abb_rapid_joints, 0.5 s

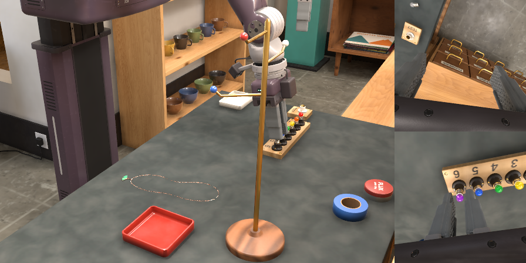R joints 0 63 21 57 0 28 0, 611 -190 55, 21 0 -98, 0 100 0, 18. L joints -5 33 28 71 1 48 20, 528 150 202, 0 -1 -100, -28 96 -1, 94. Torso joints 780. Camera 945 -1073 526, -46 76 -45, 86 51 -1
T_ROB_R: MoveAbsJ [0.1,62.7,20.7,56.8,0.2,27.8,-0.4], vmax, fine, tool0;
T_ROB_R: g_MoveTo 17.7;
T_ROB_L: MoveAbsJ [-4.5,33.1,28.0,71.1,0.7,47.5,20.1], vmax, fine, tool0;
T_ROB_L: g_MoveTo 94.0;
Set_torso [780.5];

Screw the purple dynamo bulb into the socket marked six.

T_ROB_R: MoveAbsJ [0.1,76.8,9.3,42.1,-0.2,51.8,-34.1], vmax, fine, tool0;
T_ROB_R: g_MoveTo 14.7;
T_ROB_L: MoveAbsJ [-4.5,33.1,28.0,71.2,0.7,47.5,20.1], vmax, fine, tool0;
